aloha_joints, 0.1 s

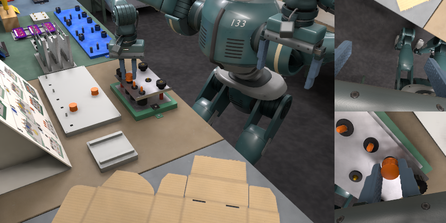R joints 120 49 -110 122 -72 83 23, 371 -180 94, 0 0 -100, 71 -71 0, 25. L joints 156 66 -115 111 -52 115 -133, 308 319 284, 0 0 -100, 0 -100 0, 110. Torso joints 254. Base. Camera 958 595 657, -57 -57 -60, -71 70 0
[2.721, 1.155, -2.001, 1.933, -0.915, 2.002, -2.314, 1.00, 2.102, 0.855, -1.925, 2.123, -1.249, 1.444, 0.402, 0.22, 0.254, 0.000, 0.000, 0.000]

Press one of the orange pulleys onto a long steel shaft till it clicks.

[2.718, 1.151, -2.002, 1.930, -0.916, 2.000, -2.315, 1.00, 2.080, 0.855, -1.936, 2.127, -1.275, 1.426, 0.406, 0.00, 0.254, 0.000, 0.000, 0.000]
